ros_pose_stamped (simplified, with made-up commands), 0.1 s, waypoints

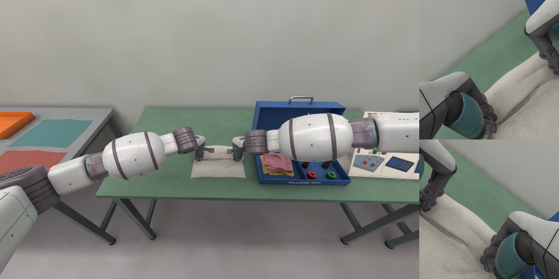R 714 -139 20, 0 0 -100, 99 10 0, 0, tips 17 50 152, 31 56 152, 6 60 153. L 722 52 21, 0 0 -100, -99 15 0, 0, tips 21 -47 154, 30 -63 155, 6 -59 154. Base. Head 0 44. Camera 196 0 647, 72 0 -69, 0 -100 0
right_pose: {position: {x: 0.7139, y: -0.1386, z: 0.0199}, orientation: {x: -0.670, y: -0.742, z: 0.000, w: 0.000}}
right_gripper: {position: 0.0000}
right_thumb: {thumb_x: 0.0175, thumb_y: 0.0503, thumb_z: 0.1524}
right_index: {index_x: 0.0307, index_y: 0.0559, index_z: 0.1525}
right_middle: {middle_x: 0.0059, middle_y: 0.0599, middle_z: 0.1532}
left_pose: {position: {x: 0.7217, y: 0.0518, z: 0.0212}, orientation: {x: -0.653, y: 0.757, z: 0.000, w: 0.001}}
left_gripper: {position: 0.0000}
left_thumb: {thumb_x: 0.0211, thumb_y: -0.0467, thumb_z: 0.1543}
left_index: {index_x: 0.0298, index_y: -0.0631, index_z: 0.1551}
left_middle: {middle_x: 0.0057, middle_y: -0.0591, middle_z: 0.1539}
base: {forward: 0.0000, left: 0.0000, turn_left: 0.000}
head: {pan: 0.000, tilt: 0.767}

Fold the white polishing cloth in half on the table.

right_pose: {position: {x: 0.7143, y: -0.1384, z: 0.0165}, orientation: {x: -0.667, y: -0.745, z: 0.002, w: -0.004}}
right_thumb: {thumb_x: 0.0242, thumb_y: 0.0725, thumb_z: 0.1438}
right_index: {index_x: 0.0290, index_y: 0.0450, index_z: 0.1474}
right_middle: {middle_x: 0.0059, middle_y: 0.0550, middle_z: 0.1508}
left_pose: {position: {x: 0.7229, y: 0.0526, z: 0.0171}, orientation: {x: -0.651, y: 0.759, z: -0.004, w: 0.002}}
left_thumb: {thumb_x: 0.0239, thumb_y: -0.0746, thumb_z: 0.1437}
left_index: {index_x: 0.0288, index_y: -0.0444, index_z: 0.1472}
left_middle: {middle_x: 0.0068, middle_y: -0.0528, middle_z: 0.1507}
base: {forward: 0.0005, left: -0.0002, turn_left: 0.000}
head: {pan: -0.011, tilt: 0.766}
